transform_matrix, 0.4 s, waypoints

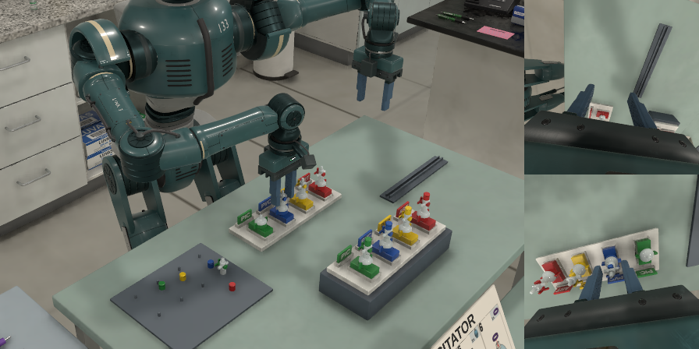R 410 22 76, 0 0 -100, 18 -98 0, 35. L 340 344 187, 1 -1 -100, 98 19 0, 60. Base. Camera 1382 -754 946, -67 50 -55, 59 81 1
right matrix: 0.983 0.182 0.000 0.410 0.182 -0.983 0.000 0.022 0.000 0.000 -1.000 0.076; gripper: 0.035
left matrix: -0.190 0.982 0.005 0.340 0.982 0.190 -0.009 0.344 -0.010 0.003 -1.000 0.187; gripper: 0.060
base: 0.000 0.000 0.000

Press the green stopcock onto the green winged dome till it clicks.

right matrix: 0.983 0.181 0.000 0.410 0.181 -0.983 0.001 0.022 0.000 -0.001 -1.000 0.079; gripper: 0.036
